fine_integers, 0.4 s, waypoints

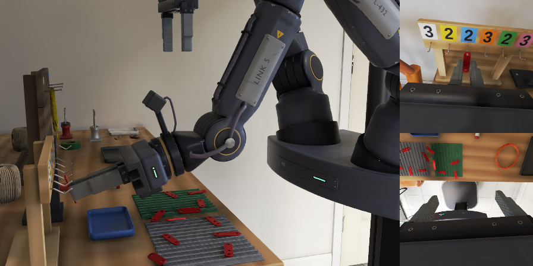R 429 -119 320, 0 0 -100, 0 -100 0, 110. L 679 155 111, 95 -11 -30, -11 -99 0, 13. Camera 748 782 303, -38 -91 -18, -92 38 0
42926,-11877,31964,31415,-1,-34,11000,67881,15471,11106,24714,-1384,18173,1261

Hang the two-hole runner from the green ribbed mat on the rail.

42928,-11854,31984,31415,-1,-18,11000,67890,15438,11123,24802,-1416,18092,3361
